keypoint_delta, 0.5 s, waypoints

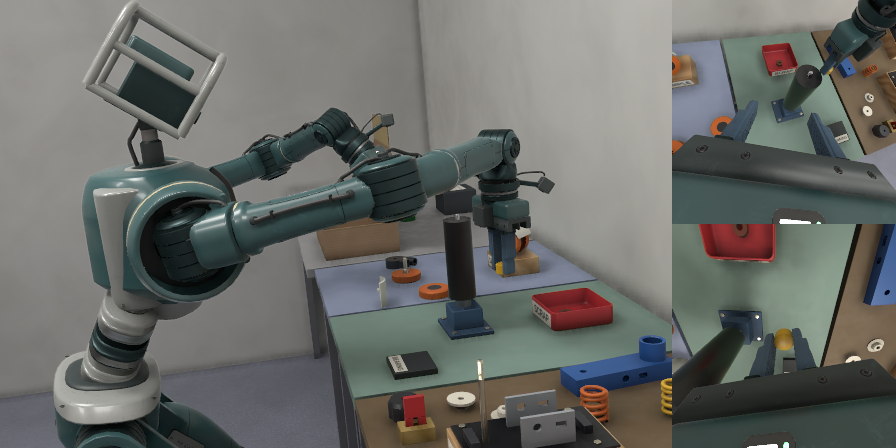R 255 388 1291, 0 100 1, 37 1 -93, 24. L 115 283 1466, 66 70 -25, -35 0 -94, 70. Base. Camera 539, -2 21 98, 99 11 0

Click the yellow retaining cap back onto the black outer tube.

R471405548510500476493499521 L462481555498501501498501501
